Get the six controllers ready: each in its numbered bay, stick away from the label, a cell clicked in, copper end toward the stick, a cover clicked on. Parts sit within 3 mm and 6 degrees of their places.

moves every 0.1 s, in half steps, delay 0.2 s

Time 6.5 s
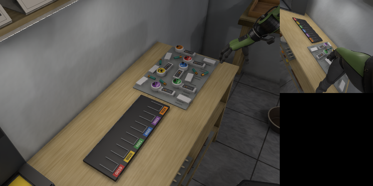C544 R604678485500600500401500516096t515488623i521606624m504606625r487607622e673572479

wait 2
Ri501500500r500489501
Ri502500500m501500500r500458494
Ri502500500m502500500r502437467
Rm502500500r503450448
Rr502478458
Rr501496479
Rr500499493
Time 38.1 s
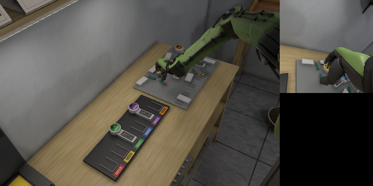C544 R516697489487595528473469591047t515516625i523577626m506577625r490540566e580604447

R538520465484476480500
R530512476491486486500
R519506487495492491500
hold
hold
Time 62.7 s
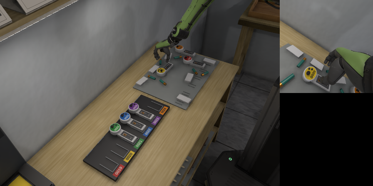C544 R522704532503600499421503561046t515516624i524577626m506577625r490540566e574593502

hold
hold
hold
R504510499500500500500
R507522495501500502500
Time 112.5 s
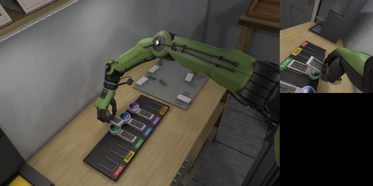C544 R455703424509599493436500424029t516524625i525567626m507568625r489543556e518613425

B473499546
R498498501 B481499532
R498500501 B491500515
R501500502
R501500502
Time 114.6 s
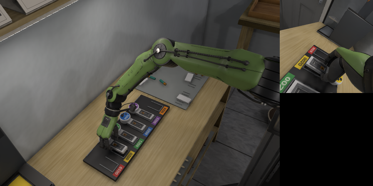C544 R458716398506600497445501417029t516524625i525567626m507568625r489543556e517617420

R500504500501500504500
R499510498502500506500
R501512497505500507500
R502512499505500507500t501524493
R502510499503500508500
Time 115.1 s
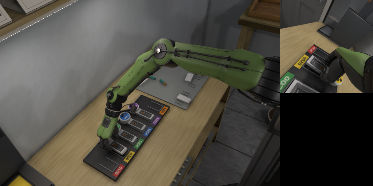C544 R458717398503600498445500417028t518524624i523568626m507568625r489543556e518618421

R502508499
hold
hold
R500498500
R498492501501498496500
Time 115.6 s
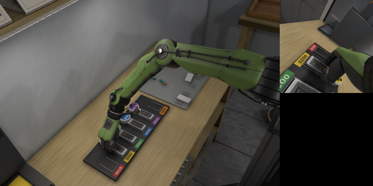C544 R458719398498600500445499417029t516524624i523567626m507568625r489543556e519619422

R498484501500494494500
R498480501498494494500
R500484500498496494500
R502490499
R500496500499498498500
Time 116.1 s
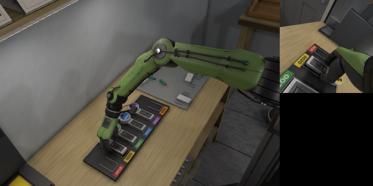C544 R458717398501600499447500415029t517524624i523567626m507568625r489543556e518617420

hold
hold
Rt501524493i499487497
R500498500
hold
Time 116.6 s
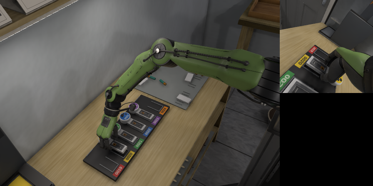C544 R458716398504600498449501414029t517524624i523567626m507568625r489543556e517617420

R500500500
R502504499501502502500
R502508499501502504500
R502512499503502508500
R502514499503504508500
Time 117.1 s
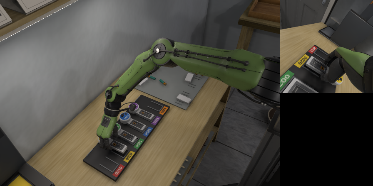C544 R458716398504600498449501414029t516524624i524567626m507568625r489543556e517617420

R502514499502504506500
R502510499502502506500
R501508497
hold
R500506500
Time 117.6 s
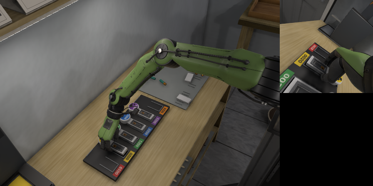C544 R458719398498600501446499416028t516524624i524567626m507568626r489543556e519618421

R500506500498500501500
hold
R501504502
R501502502
R500498500501498497500
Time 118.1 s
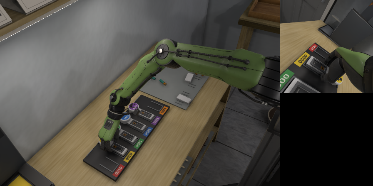C544 R458719398497600500446498416028t516524624i524567626m507568625r489543556e519619422

R500490500501496496500
R500484500500494494500
R500482500500494494500
R500486500501496496500
R500492500499498496500
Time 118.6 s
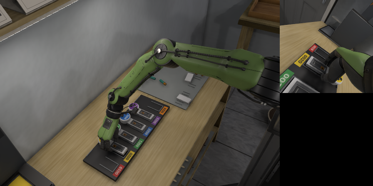C544 R458718398500600500448500414029t516524624i524567626m507568625r489543556e518618421

hold
hold
hold
R500502500500502500500
R500506500501504502500
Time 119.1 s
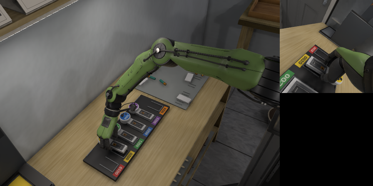C544 R458716398502600499450500414029t516524624i524567626m507568625r489543556e517616420

R500510500499506503500
R500514500499508504500
R502514499499508504500t503524493i498486496
R502512499499506504500
R500506500
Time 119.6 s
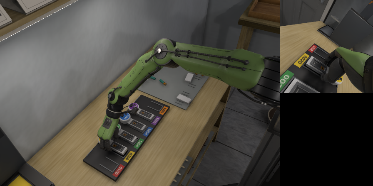C544 R458718398500600499445499416029t516524624i524567626m507568625r489543556e518618421

R500504500500502500500
R500502500500502500500
hold
hold
R501502502t502512497i499493498m499495498
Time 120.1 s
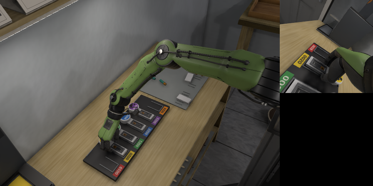C544 R458720398498600498443498418029t516524624i524567626m507568625r489543556e520620422

Rt500501500i499500500m500499500
Rt500499500i500502500m500502500
Rt500498500i500503500m500503500
Rt500497500i500504500m500504500
Rt500493500i500511500m500507500r500499502
Ri499512500m500507500r500499505
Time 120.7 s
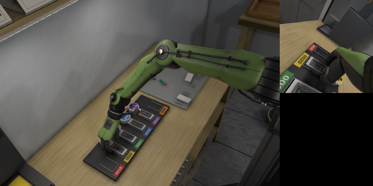C544 R458720398498600498443498418034t516521625i524568626m507570625r489543556e520620422

Rt500497500i499508500
Ri500501500r501499506
Ri500498500r501499505
R499494498499498498500t499501500r500499504
R499484498498496494500i500498500
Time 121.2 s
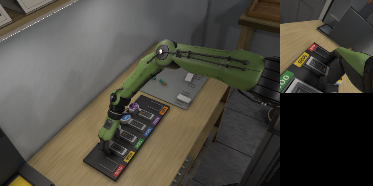C544 R458720398498600498443498418049t516515625i524580626m507578626r490541561e520620422

R486462503497492492500r500500501
R469434507497490491500
R464418524497484491500
R479416552496474495500
R501420578497466499500
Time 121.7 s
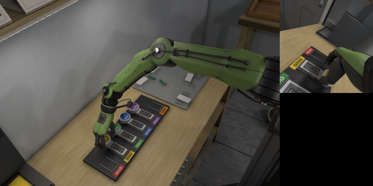C544 R454709399505600496449499414046t515516625i524577626m507578626r490541565e516616419

R522420594499462503500
R532424588498464505500
R536432574498468505500
R532446552499474503500
R522464532498484501500
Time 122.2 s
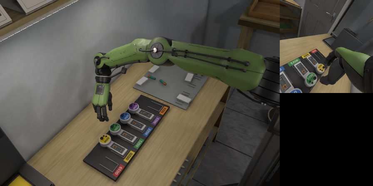C544 R455690419505600495474497403046t515516625i524577626m507578626r490541566e514614417

R512480517500492500500
R507494506500496500500
hold
R502500499
hold
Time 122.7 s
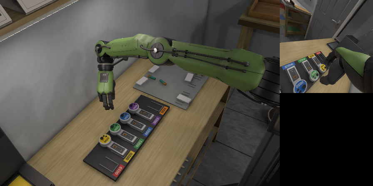C544 R460681427504600495488495401046t515516625i524577626m507578626r490541566e515614418

B498500499
B491500495
B480500489
B470500484
B461501480
R504498505 B452501475
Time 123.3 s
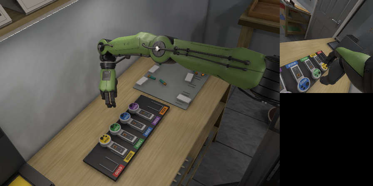C544 R462682430504600495487496401046t515516625i524577626m507578626r490541566e518614423

B445501472
B440501469
B436502465
B433502463
B432502463
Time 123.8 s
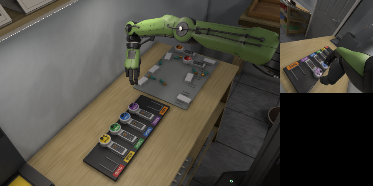C544 R486681464503600495478496403046t515516625i524577626m507578626r490541566e543614454

B433502464
B435502464
B439502467
B445502470
B452501474
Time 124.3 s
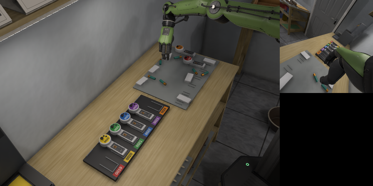C544 R531681514502600494464495407046t515516625i524577626m507578626r490541566e581614492

B460501479
B469501483
R496500495 B479501489
B489500496
hold
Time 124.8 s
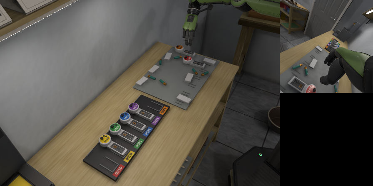C544 R562681542502600494455495411046t515516625i524577626m507578626r490541566e610614514

hold
hold
R503500501
hold
hold
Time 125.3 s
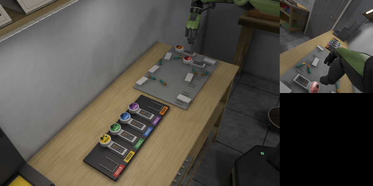C544 R564681543502600494455495411046t515516625i524577626m507578626r490541566e612614516

hold
hold
R500504500
R500516500e500516500
R500532500e500534500
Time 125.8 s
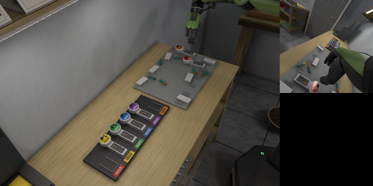C544 R565681544502600494454495411046t515516625i524577626m507578626r490541566e613614516

R500546500e500544500
R500554500e503546501
R500552500e503546501
R500546500e500544500
R500544500e500544500
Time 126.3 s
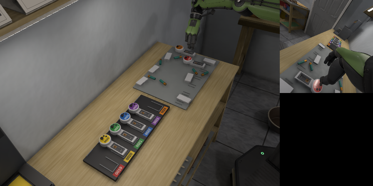C544 R565691543502600494454496411046t515516625i524577626m507578626r490541566e613623516

R500544500e500544500
R499540503e500544500
R499530503e497540499
R500514500
hold
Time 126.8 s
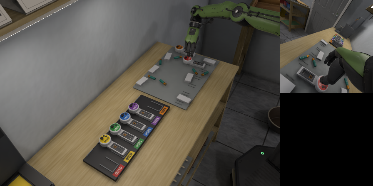C544 R565704544502600494454496411046t515516625i524577626m507578626r490541566e613635516

hold
hold
hold
R507512502
R517528505502502499500
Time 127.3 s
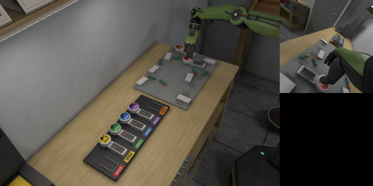C544 R565705544502600494454495411046t515516625i524577626m507578626r490541566e613638516

R524550506504504501500
R523566504507506502500
R513558502507504502500
R504540501508504504500
R500522500
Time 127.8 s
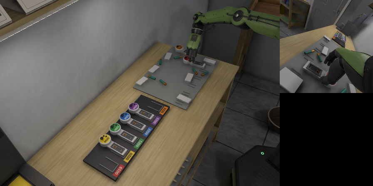C544 R569715545501600497452498412046t515516625i524577626m507578626r490541566e616640518

R500510500
R500504500
hold
hold
hold
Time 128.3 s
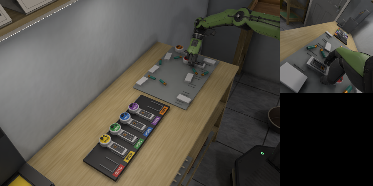C544 R569721545500600500450500413046t515516625i524577626m507578626r490541566e618641518

Rt500505500i500494500m499494500
hold
Rt500505500i500494500m500494500
Rt500505500i500494500m500494500
Rt500505500i500494500m500494500
Rt500505500i500499500m500494500
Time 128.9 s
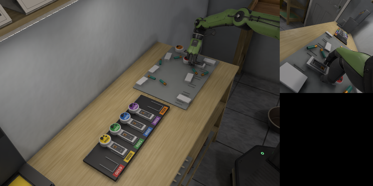C544 R569722545500600500450500413035t515521625i524571626m506571626r490541566e618641518

Rt501505499i499496499m500498499
Rt501514497i499493498m500495498r500500498
Rt502521494i499489497m500491496r500500497
Rt502522494i499488497m499490496
R500496500t502523493i498487496m499488495r500500497
R500490500m499488496r500500497
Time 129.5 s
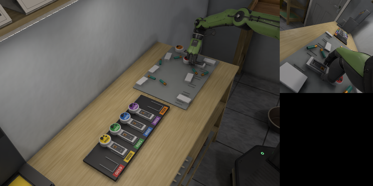C544 R569722545500600500450500413029t515524625i524568626m507568625r490541563e618641519

R497474503496498499500
R496456506493496498500i499487497m500489496r500500497
R488434509495500498500e483492494
R478416515497506497500e478482491
R459428511501520496500r500501498
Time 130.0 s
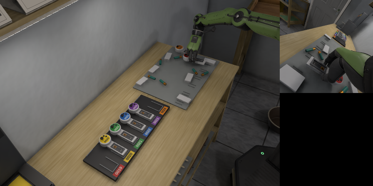C544 R569716546500600497452498412029t515524624i524567625m506568625r490541560e617641518

R437468504504540492500
R423494500504552492500
R419500500502556495500r500501499
R425498500501554497500
R435494498500546500500
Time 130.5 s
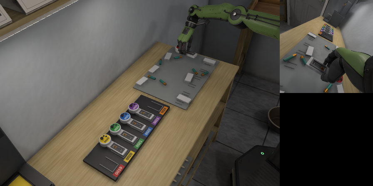C544 R554703548505600497427502432029t515524624i524567626m507568625r490542557e611637515

R451494499499534503500
R466496500501522502500
R481498501501512502500
hold
hold
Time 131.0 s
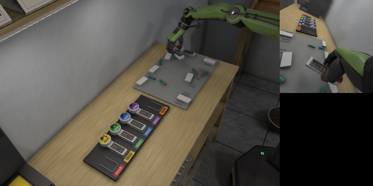C544 R541702547505600495409502458029t515524624i524567626m507568625r490543556e607634513

hold
B503500503
B511500511
B524500522
R493500494 B536501534
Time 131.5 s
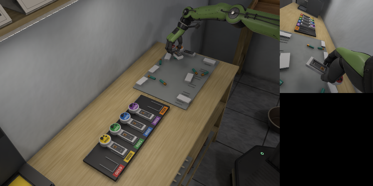C544 R539702547504600495408501460029t515524624i524567626m507568625r490543556e606634513

R492500490 B546502544
B555503551
R499498496 B561503554
B564503557
B564503558
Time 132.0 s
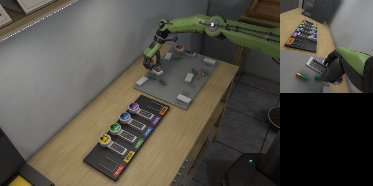C544 R507702513504600495415501448029t515524624i524567626m507568625r490543556e578634488

R501498497 B561503556
B556503552
B549502545
B540502535
R504498505 B529501525
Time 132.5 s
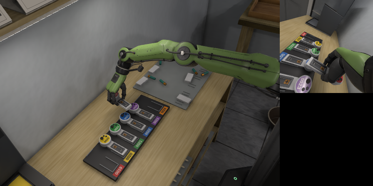C544 R462702444506600497429502430029t515524624i524567626m507568625r490543556e539634441

R505498507 B516501514
R505498509 B505501507
B500501517
R503496501 B499501536
B499501552
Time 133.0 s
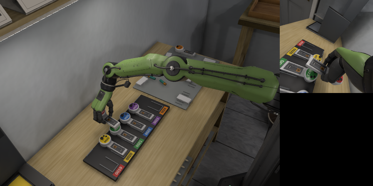C544 R452703423506600497434502425029t515524624i524567626m507568625r490543556e527634420

R497498491 B500501557
R501498496 B500501553
B500501539
R501500504 B500501520
R502500506
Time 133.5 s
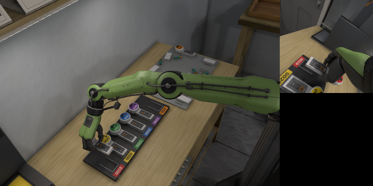C544 R445702385506600498449502414029t515524624i524567626m507568625r490543556e520634399

R502500506
hold
hold
hold
R506508500499502498500 B500500500
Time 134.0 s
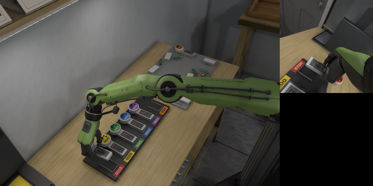C544 R445702382506600498451502413029t515524624i524567626m507568625r490543556e519634395

R511522500497504497500
R515540501497508497500
R515550499497510499500
R510546498500508500500
R504534499501506504500t503523493r500501500
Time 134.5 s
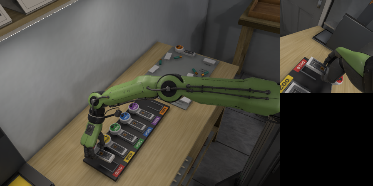C544 R447707382508600496448501414029t515524624i524567626m507568625r490543556e520635397

R502520499501504504500
R500510500
R500504500501502502500
hold
hold
